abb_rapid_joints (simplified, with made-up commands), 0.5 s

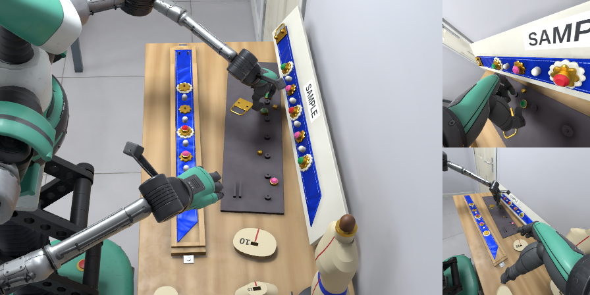R joints 74 97 -53 123 128 -61 -6, 391 -242 278, -21 37 -91, 80 60 6, 96, tips 15 -12 123, 21 106 124, 4 106 125, -13 107 122, -28 104 102. L joints 90 43 -98 83 47 -80 103, 620 283 41, 0 0 -100, -61 -79 0, 18, tips 16 -23 107, 17 -70 107, 7 -43 74, -10 -40 66, -21 -39 60. Torso joints 207. Base. Camera 394 -1116 1305, 6 70 -71, 100 -6 2
T_ROB_R: MoveAbsJ [74.3,96.7,-53.2,123.4,127.9,-60.9,-6.4], v10, fine, tool0;
T_ROB_R: g_MoveTo 96.0;
T_ROB_R: Set_thumb [15.0,-12.1,123.1];
T_ROB_R: Set_index [21.1,105.7,124.2];
T_ROB_R: Set_middle [4.0,106.3,125.3];
T_ROB_R: Set_ring [-12.5,106.7,121.6];
T_ROB_R: Set_little [-28.1,104.4,102.2];
T_ROB_L: MoveAbsJ [89.5,42.7,-97.6,83.1,46.5,-80.2,102.9], v10, fine, tool0;
T_ROB_L: g_MoveTo 18.3;
T_ROB_L: Set_thumb [16.5,-23.5,106.6];
T_ROB_L: Set_index [16.9,-70.2,107.5];
T_ROB_L: Set_middle [6.5,-43.3,74.0];
T_ROB_L: Set_ring [-9.8,-40.0,65.9];
T_ROB_L: Set_little [-21.4,-38.7,59.7];
Set_torso [206.6];
Set_base [0.0,0.0,0.0];

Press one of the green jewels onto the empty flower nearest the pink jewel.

T_ROB_R: Set_thumb [14.9,-12.0,123.1];
T_ROB_L: MoveAbsJ [86.2,40.8,-98.1,79.9,44.4,-77.4,104.3], v80, fine, tool0;
T_ROB_L: g_MoveTo 18.4;
T_ROB_L: Set_thumb [16.4,-23.6,106.6];
T_ROB_L: Set_index [16.7,-70.2,107.4];
T_ROB_L: Set_middle [6.5,-43.7,73.3];
T_ROB_L: Set_ring [-9.8,-40.0,65.4];
T_ROB_L: Set_little [-21.2,-38.7,59.7];
Set_base [0.2,0.0,0.0];
